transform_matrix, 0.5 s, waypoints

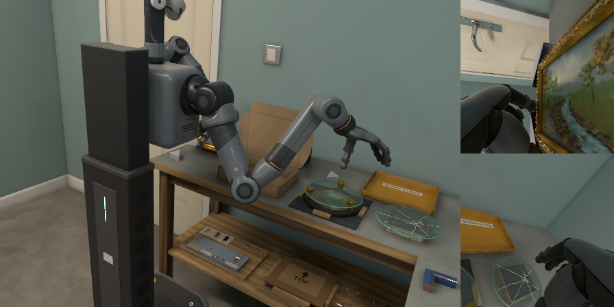R 271 -649 222, 13 -17 -98, 61 -77 21, 96, tips 17 -13 122, 29 106 123, 6 107 125, -18 107 121. L 450 123 51, -45 48 -75, -65 -75 -10, 66, tips 16 10 123, 29 -102 125, 6 -44 75, -13 -40 66. Base. Camera -825 -839 622, 80 48 -36, 54 -84 7
right matrix: 0.783 0.607 0.134 0.271 0.622 -0.765 -0.166 -0.649 0.002 0.213 -0.977 0.222; gripper: 0.096; thumb: 0.017 -0.013 0.122; index: 0.029 0.106 0.123; middle: 0.006 0.107 0.125; ring: -0.018 0.107 0.121
left matrix: 0.614 -0.649 -0.449 0.450 -0.446 -0.755 0.481 0.123 -0.651 -0.095 -0.753 0.051; gripper: 0.066; thumb: 0.016 0.010 0.123; index: 0.029 -0.102 0.125; middle: 0.006 -0.044 0.075; ring: -0.013 -0.040 0.066
base: 0.000 0.000 0.000

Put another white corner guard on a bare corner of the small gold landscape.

left matrix: 0.619 -0.650 -0.440 0.426 -0.526 -0.760 0.383 0.150 -0.583 -0.005 -0.812 0.135; thumb: 0.016 0.009 0.123
